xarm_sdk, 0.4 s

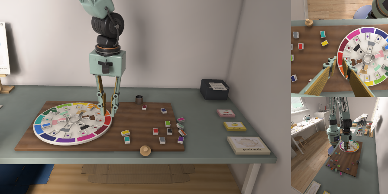R 667 -83 77, -1 2 -100, -51 86 2, 26. Base. Camera 68 -699 566, 72 53 -45, 61 -79 5
arm.set_servo_cartesian([666.8, -82.6, 76.6, 179.0, 0.2, -149.4])
arm.set_gripper_position(127)
base.move(0.0, 0.0, 0.0)

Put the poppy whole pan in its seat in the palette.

arm.set_servo_cartesian([700.8, -170.8, 76.1, 180.1, 0.0, -146.5])
base.move(-0.1, 0.2, 0.0)
